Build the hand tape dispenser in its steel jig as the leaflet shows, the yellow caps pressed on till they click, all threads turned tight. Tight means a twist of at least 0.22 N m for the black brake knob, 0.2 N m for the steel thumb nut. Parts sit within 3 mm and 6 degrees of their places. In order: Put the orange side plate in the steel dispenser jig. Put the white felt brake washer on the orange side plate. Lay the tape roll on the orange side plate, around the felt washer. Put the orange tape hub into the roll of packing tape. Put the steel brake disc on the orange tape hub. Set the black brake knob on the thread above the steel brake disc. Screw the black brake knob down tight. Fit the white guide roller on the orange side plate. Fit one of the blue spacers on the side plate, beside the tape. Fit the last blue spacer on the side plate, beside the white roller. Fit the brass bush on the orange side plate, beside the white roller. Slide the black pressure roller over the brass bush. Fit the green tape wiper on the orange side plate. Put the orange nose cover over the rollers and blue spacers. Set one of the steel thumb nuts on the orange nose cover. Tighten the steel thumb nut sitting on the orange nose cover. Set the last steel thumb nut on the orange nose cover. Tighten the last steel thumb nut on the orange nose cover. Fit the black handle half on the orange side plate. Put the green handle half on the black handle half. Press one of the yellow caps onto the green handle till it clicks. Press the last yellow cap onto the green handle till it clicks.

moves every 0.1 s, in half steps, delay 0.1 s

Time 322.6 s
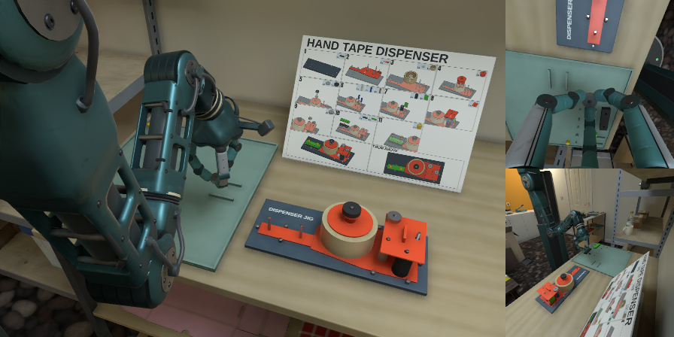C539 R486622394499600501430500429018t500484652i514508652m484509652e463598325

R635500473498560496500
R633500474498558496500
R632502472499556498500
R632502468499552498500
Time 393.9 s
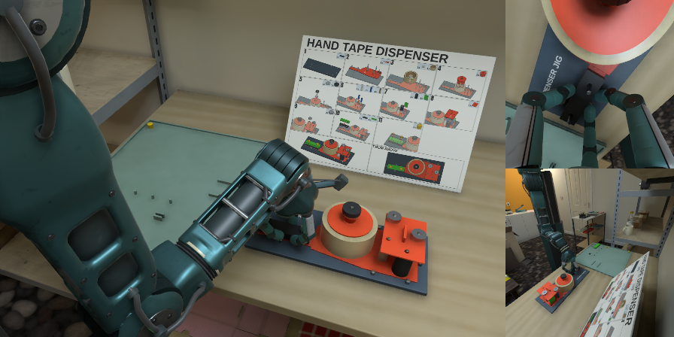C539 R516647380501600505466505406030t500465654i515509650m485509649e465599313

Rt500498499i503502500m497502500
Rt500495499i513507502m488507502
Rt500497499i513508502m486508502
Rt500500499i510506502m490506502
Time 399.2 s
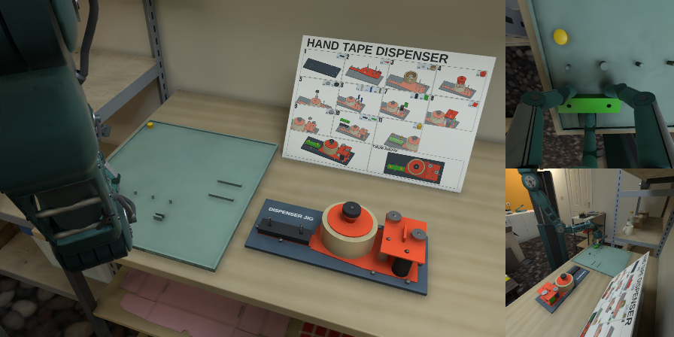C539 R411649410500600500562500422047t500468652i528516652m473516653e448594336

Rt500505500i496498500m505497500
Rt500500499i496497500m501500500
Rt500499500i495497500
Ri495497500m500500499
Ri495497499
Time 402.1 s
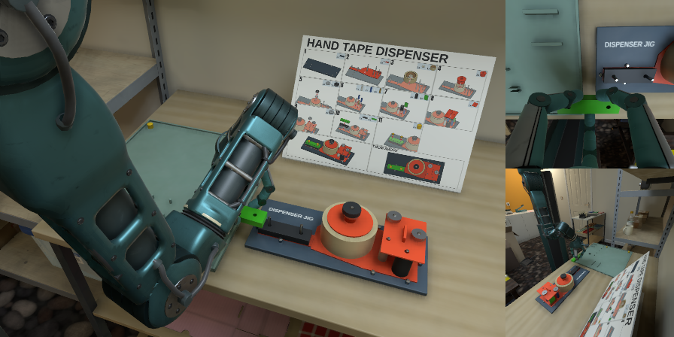C539 R497634386499600500564501423031t500479649i517510650m473515653e470598321

R588500500
R566502502
R543504505
R522506504
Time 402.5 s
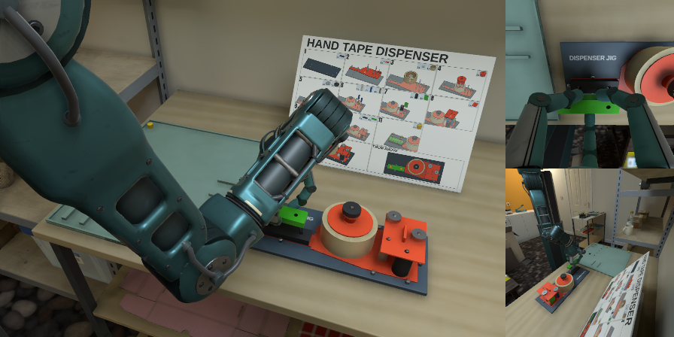C539 R514634386500600500565500424031t500479649i517510650m473515653e480595327

R510506502
R503504501
R500502500
hold
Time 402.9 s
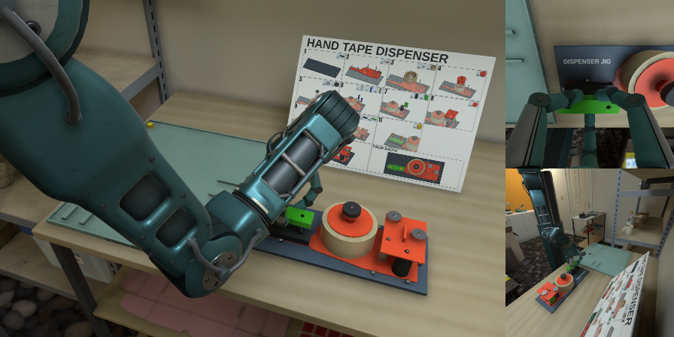C539 R516635386500600500565500424031t500479649i517510650m473515653e482595328

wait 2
R501502502496500502500
R502508504492498502500
R503510505489498501500
R502510504
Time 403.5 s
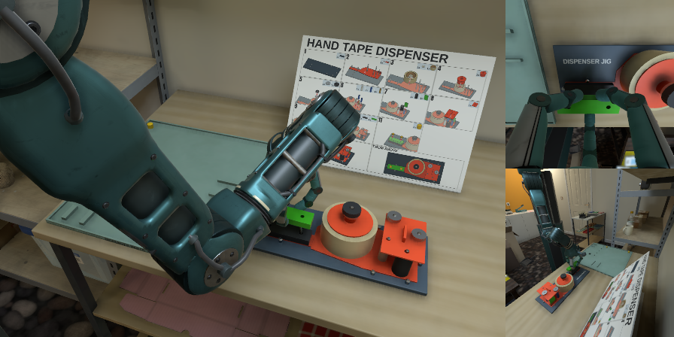C539 R516636386499600497565498424031t500479649i517510650m473515653e483594329

R501510502
R500512500498498501500
R500510500
R500510500
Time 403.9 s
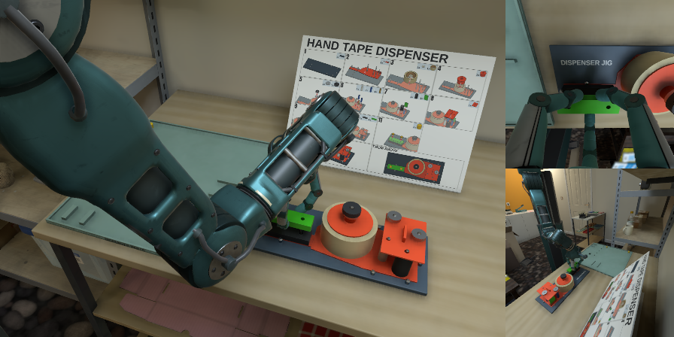C539 R516638387499600494566496425031t500479649i517510650m473515653e483593331

R500512500
R500512500
R500512500
R500512500
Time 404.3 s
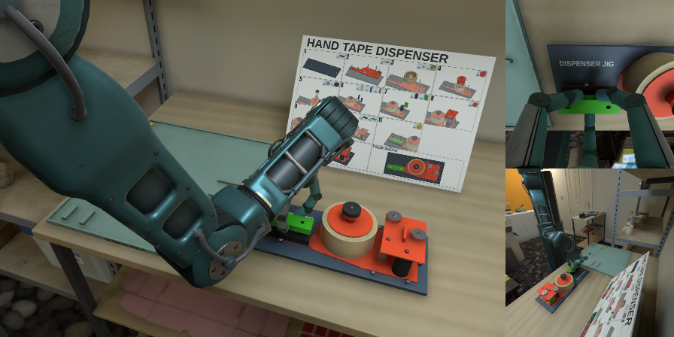C539 R516641387499600493566496425031t500479649i517510650m473515653e483593331

R500512500
R500510500
R500510500
R500508500
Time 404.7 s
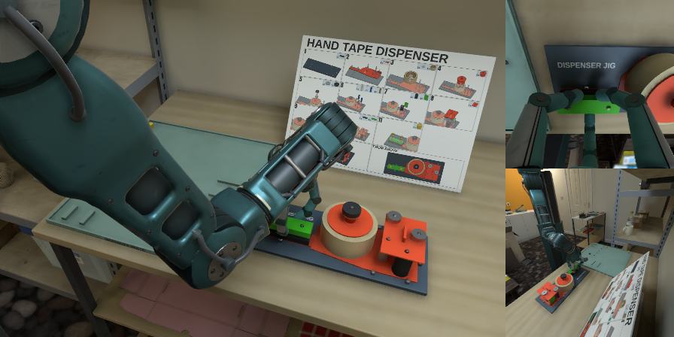C539 R516643387499600493566496425031t500479649i517510650m473515653e483594330

R500504500
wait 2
R500500500t500506498i487493493m522488491
Rt500498500i497498498m512493495
Rt500490502i508505501m501499499
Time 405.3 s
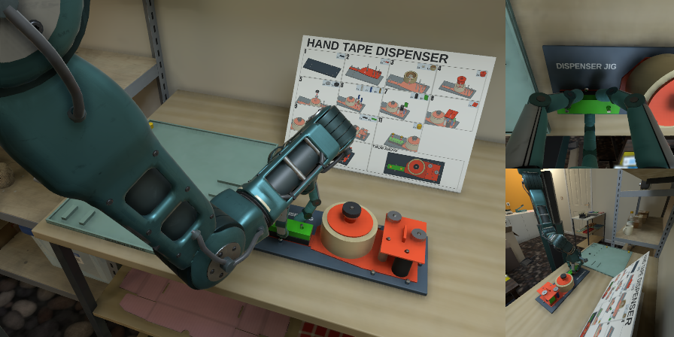C539 R516644387499600493566496425031t500479650i517510650m473516653e483594330

Rt500487503i513507502m497502500
Rt500487503i514508502
Rt500493502
Rt500498501i503502501
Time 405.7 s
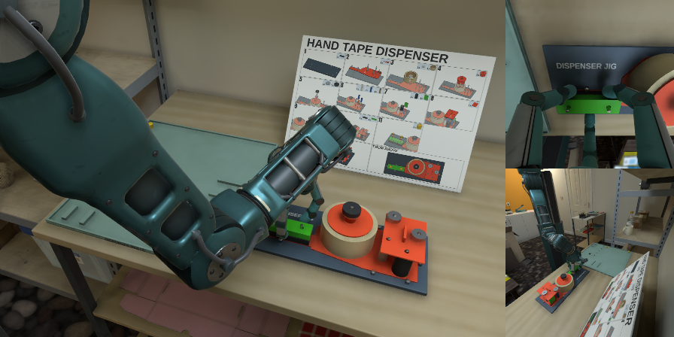C539 R516644387499600493566496425053t500465653i530517652m470517653e483594330

Rt500501500
R500494500
R500486500i499499500
R500480500
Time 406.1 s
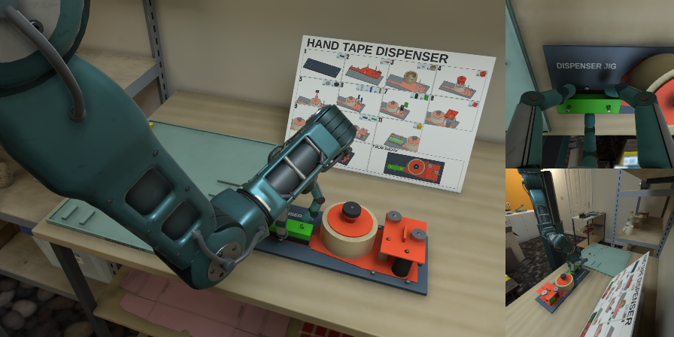C539 R516644387499600493566496425053t500466653i531518653m470517653e483594330

R500480500
R500484500
hold
hold
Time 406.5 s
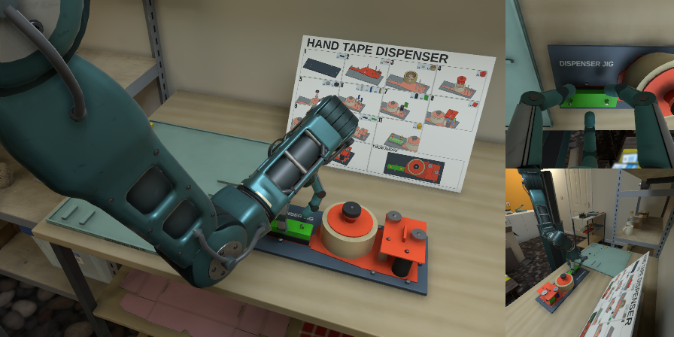C539 R516640387499600494566496425052t500466653i530517653m470517653e483593331

hold
R500486500500502500500t500506500i494497500m505497500
R502468499t500512500i490494500m510494500
R509448495500508500500t500512500i489494500m511494500
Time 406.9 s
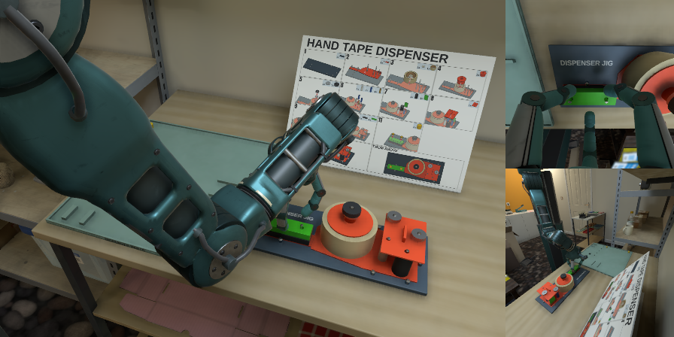C539 R516638387499600494565496425047t500469653i528516653m472516653e483593331

R520436490500516500500t500505498i494496498m506496498
R541434479501532497500t500514494i482489491m518490491
R561444466501548497500t500502499i497498499m503498499
R575468454501560497500t500510497i488493495m512493495
